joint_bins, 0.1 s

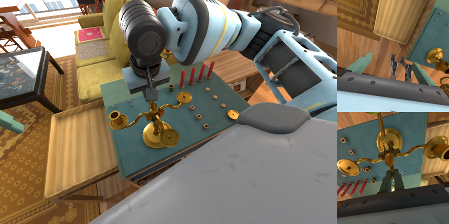R joints 124 37 -81 118 86 -98 -93, 467 -134 236, 19 -2 -98, 10 100 0, 9. L joints 130 47 -76 109 -78 107 -116, 473 225 306, 0 0 -100, 0 -100 0, 110. Torso joints 343. Base. Head -32 54. Camera 197 -39 533, 50 -31 -81, -53 -85 0

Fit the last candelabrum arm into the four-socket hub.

125 129 127 128 127 130 127 1 128 128 128 128 128 128 128 255 128 128 128 128 128 128
